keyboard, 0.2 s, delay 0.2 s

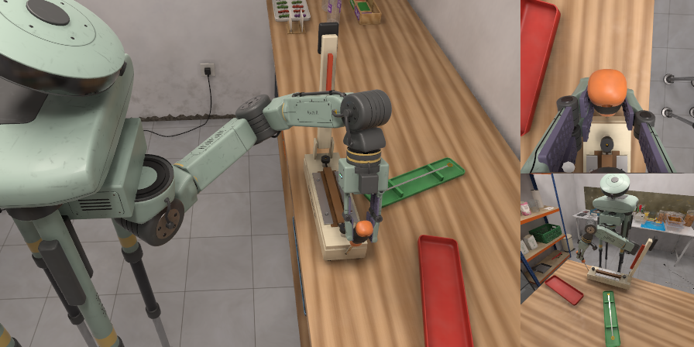R 192 705 593, 3 93 -36, -100 0 -8, 31. Base. Camera 889, -1 68 73, 100 1 0

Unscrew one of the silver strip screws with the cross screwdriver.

> a1 r3 w14 i6 x5
